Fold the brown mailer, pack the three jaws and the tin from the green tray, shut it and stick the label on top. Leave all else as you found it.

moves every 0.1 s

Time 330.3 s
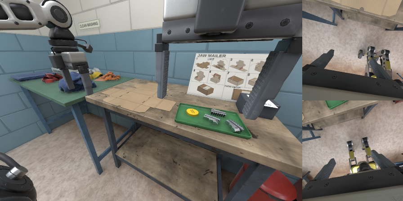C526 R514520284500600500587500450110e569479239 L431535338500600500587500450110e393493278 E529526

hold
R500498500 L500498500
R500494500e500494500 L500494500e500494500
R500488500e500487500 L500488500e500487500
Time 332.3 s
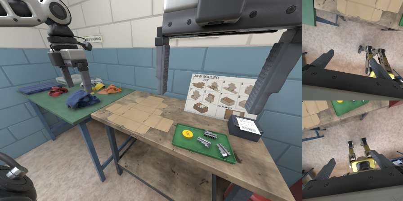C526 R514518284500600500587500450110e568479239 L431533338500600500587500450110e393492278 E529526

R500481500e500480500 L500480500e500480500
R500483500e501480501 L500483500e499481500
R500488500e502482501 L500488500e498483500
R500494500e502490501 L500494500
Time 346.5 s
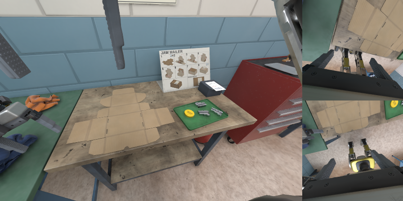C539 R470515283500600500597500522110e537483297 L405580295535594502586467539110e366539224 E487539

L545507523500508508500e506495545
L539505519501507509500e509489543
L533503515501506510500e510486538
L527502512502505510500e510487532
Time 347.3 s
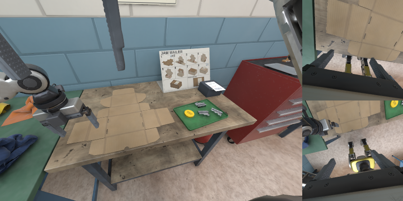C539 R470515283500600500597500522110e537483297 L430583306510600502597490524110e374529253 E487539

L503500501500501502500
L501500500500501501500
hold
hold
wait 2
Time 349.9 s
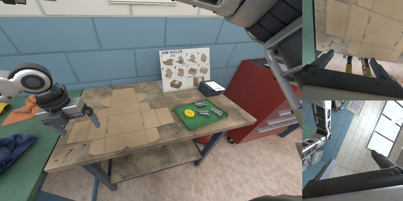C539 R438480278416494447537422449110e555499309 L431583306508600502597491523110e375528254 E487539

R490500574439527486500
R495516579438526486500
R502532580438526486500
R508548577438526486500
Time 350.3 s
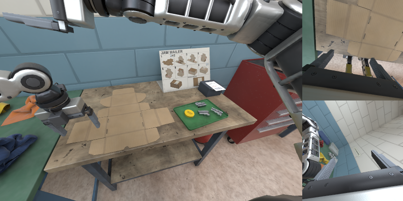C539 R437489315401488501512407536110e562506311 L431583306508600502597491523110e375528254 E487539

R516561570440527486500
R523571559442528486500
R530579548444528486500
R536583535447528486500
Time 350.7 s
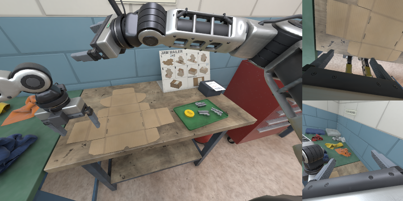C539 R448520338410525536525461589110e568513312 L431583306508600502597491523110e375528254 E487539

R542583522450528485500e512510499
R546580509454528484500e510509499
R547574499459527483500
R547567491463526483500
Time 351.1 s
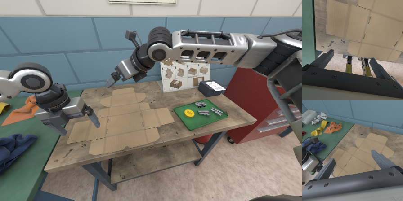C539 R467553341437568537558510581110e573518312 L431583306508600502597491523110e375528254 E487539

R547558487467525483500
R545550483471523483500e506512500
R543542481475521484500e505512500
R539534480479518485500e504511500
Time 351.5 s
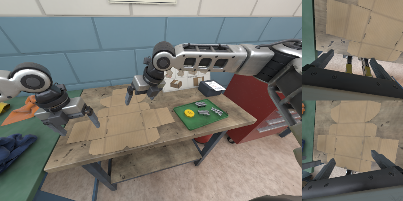C539 R486573333465592520584521549110e576523312 L431583306508600502597491523110e375529254 E487539

R535527480482516485500e503508500
R530521482484513487500e502507500
R526516485487511489500e501507500
R521512487490509490500
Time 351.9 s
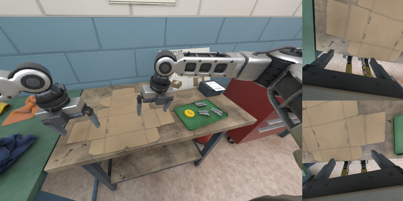C539 R498582326485599503595514528110e577526312 L431583306508600502597491523110e375528254 E487539

R516508489493506492500
R510504493495504495500
R506502496
R502501499499501499500
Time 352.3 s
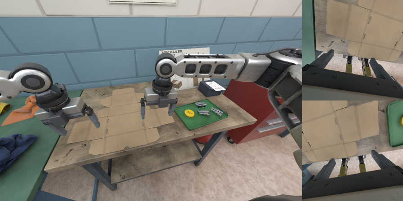C539 R502583323491600498597509523110e578527311 L431583306508600502597491523110e375528254 E487539

hold
hold
hold
R500510500501499500460 L500511500500500500460
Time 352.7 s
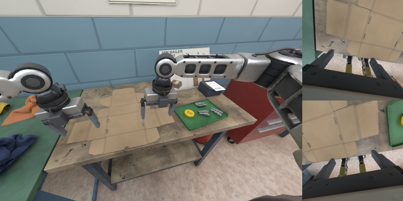C539 R502583323491600498597509522110e578527312 L431583306508600502597491523110e375528254 E487539

R499519499501499500460 L499520500500500500460
R499518499500500500460 L499517500500500500460
R500509500500500500460 L500508500500499500460
L500503500
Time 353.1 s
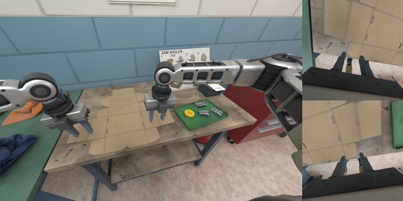C539 R502589323492600498597508523040e578530312 L430590306508600502597492523040e375531254 E487539

hold
hold
hold
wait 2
R499513500 L500513500
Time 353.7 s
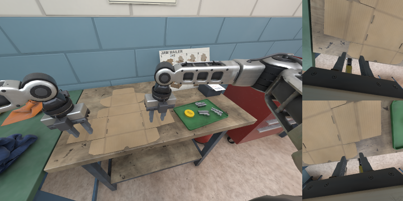C539 R502589323492600498597508523040e578530312 L430590306508600502597491523040e375531254 E487539

R499526500 L500526500
R499533500 L500533500e501509502
R500532500 L500532500
R500532499 L500531500
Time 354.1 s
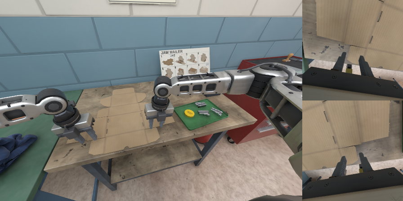C539 R502603323492600498597508523040e577536312 L430603306508600502597492523040e376535255 E487539

R499530500 L500530499
R499525500 L501525500
R500518500 L501518500
R499509500 L500509500
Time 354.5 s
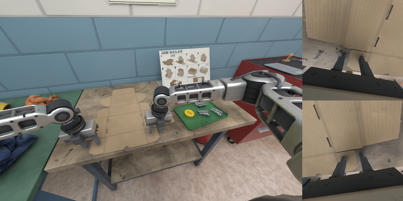C539 R501612323492600499597508523040e575541313 L430612307508600502597492523040e376540256 E487539

hold
hold
R495504498 L505504500
R491502496 L510502501
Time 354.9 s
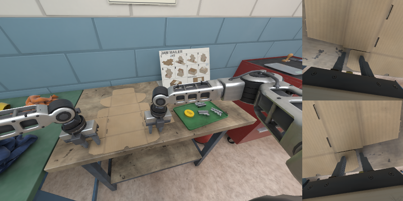C539 R501612323494600499597506523041e574541313 L431612307506600502597493524041e377540257 E487539

R489501496 L512502501
R490500496499500503500 L511501501501501497500
R493495498499500505500 L508496501501501495500
R494489498498500508500e510495497 L507490501502500492500
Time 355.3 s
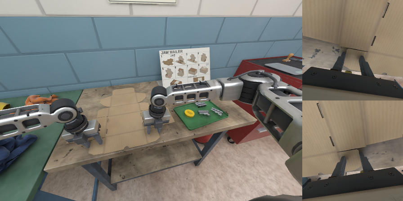C539 R499611322491600498597509523042e573541313 L433611307509600502597491523042e378540257 E487539

R491481498498500511500 L509481501503500489500
R488477496497500513500 L512476502504500487500
R482477495497499513500 L518477504503501486500
R477479493497499513500 L524480505503501487500
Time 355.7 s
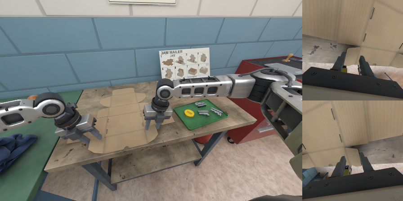C539 R497603322479598496595521522042e578539312 L435603307521598505595478523043e374538253 E487539

R472483492497499512500 L529484507503500488500
R470490491497499511482 L531490507502500489482
R472499492497500510500 L529498507502501489500e503503506
R475506493496500511500 L525506506502501489500
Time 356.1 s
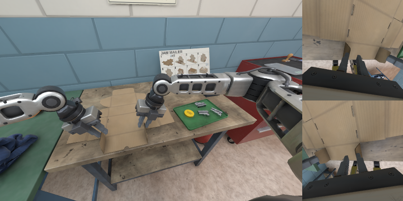C539 R486595320466594493591535522023e576539313 L445595310534594508591465521024e375538255 E487539

R478510493496500510500 L522511505502500489500
R478514494497500510500 L522515505502500490500
R479519494497500509500 L520519505502500490500
R482516496498500510500 L518515505503500490500
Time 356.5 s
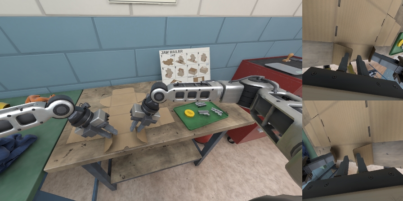C539 R476601317452587489585550520024e574545312 L456601312549587511584450520025e377543256 E487539

R488517497498500508500e498512498 L513516503502500492500
R492517498499500506500 L509517502502500495500
R495515499 L505515501501500497500
R497512499 L503512500
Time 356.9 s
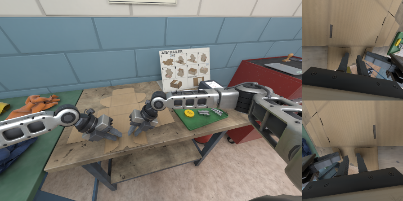C539 R473607316446583488581556519024e574550311 L459607313555583513581444519024e378548256 E487539

R498508499 L502509500
R498506499 L501506500
R500494500500500497500 L499494500498500503500
R504479501500500494500 L496479499498500506500
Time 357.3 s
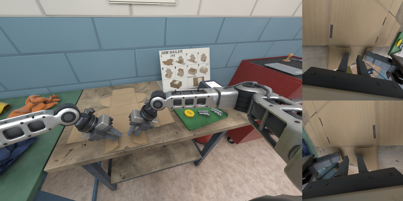C539 R474605316448585488582553520024e573550311 L458605312552585512582447520024e378547256 E487539

R511462503502500492500 L489462497498500508500e497475502
R518456506503500490516 L481456497498500510516e496469500
R522470521502500489500 L471470509497500511500
R523488537502500490500 L462489522497500510500
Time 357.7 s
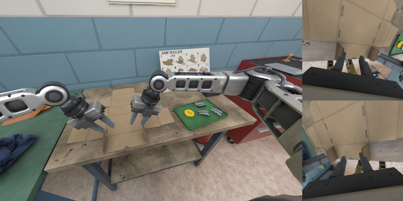C539 R481591322461592491589540521040e574539313 L449591315539592509589460521040e377537258 E487539

R524498545502500490500 L458499529497500509500
R523500546502500490500 L459500530498500510500
R518504546502500490500 L463504533498500510500
R511510548503500490500e476496507 L468509538498500510500
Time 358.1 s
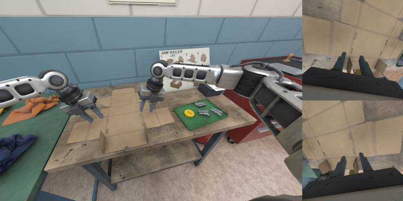C539 R490592342474596494594527522040e571537314 L432592328526596506594473522040e380535262 E487539

R505514549503500490500e468496508 L473514541498500510500
R501516549503500491500 L476516542498500510500
R500517547503500491500 L479517541498500510500
R500515542503500492500 L482515537499500509500
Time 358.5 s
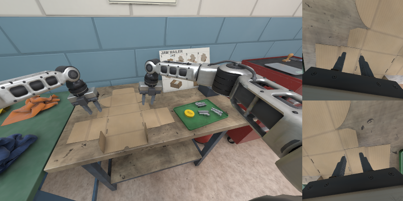C539 R491598362487599497596513523040e556537317 L423598346513599502597487523040e392536274 E487539

R500510528502500494500 L488511525499500506500
R500505513 L493506512
R499503504501500499500 L498502504
L500501501501500501500
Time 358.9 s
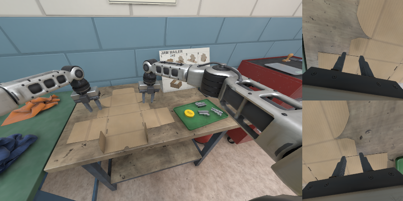C539 R491600367491600498597509523040e547538318 L420600350509600501597491523040e399538280 E487539

hold
R500500500
R500502500 L500503501
R500516501 L500516501e503504502
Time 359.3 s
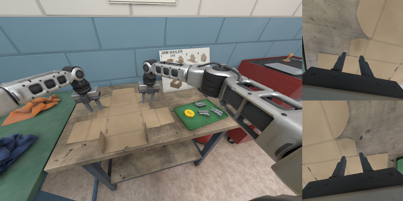C539 R491601367491600498597509523040e547538318 L420602351509600502597491523040e399538280 E487539

R500531502 L500530502
R499530501 L501529501
R498518500 L502519501
R495507498 L506508501
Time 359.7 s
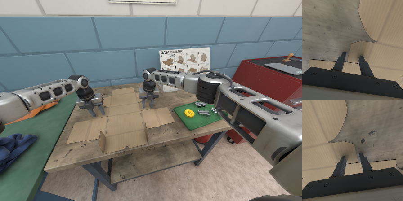C539 R491611368491600498597509523040e544544317 L421611351509600502597491523041e401542281 E487539

R491502498 L509503502
R490501498 L510502502
R493500499 L509501502500500499500
R495496499500500503500 L508496502501500496500
